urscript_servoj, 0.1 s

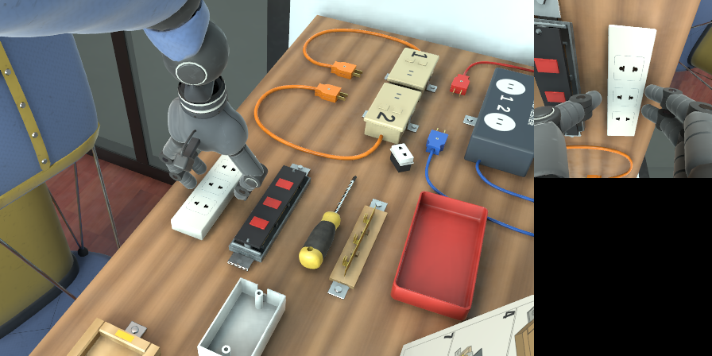R joints 122 4 -107 128 -47 17 20, 427 193 37, -11 17 -98, -96 -28 6, 58, tips 0 -42 177, 15 40 178, -15 38 178. Torso joints 485. Base. Camera 890 -241 660, -46 55 -70, 76 65 1
servoj([2.1379, 0.0775, -1.8697, 2.2267, -0.8236, 0.2902, 0.3535])
rq_move(158)
set_thumb([0.000, -0.042, 0.177])
set_index([0.015, 0.040, 0.178])
set_middle([-0.015, 0.038, 0.178])
set_torso([0.485])
set_base([0.000, 0.000, 0.0000])

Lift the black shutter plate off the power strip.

servoj([2.1847, 0.0868, -1.8724, 2.1899, -0.8428, 0.3619, 0.3208])
rq_move(160)
set_thumb([0.000, -0.040, 0.177])
set_index([0.015, 0.039, 0.178])
set_middle([-0.015, 0.039, 0.178])
set_base([0.000, 0.000, 0.0001])
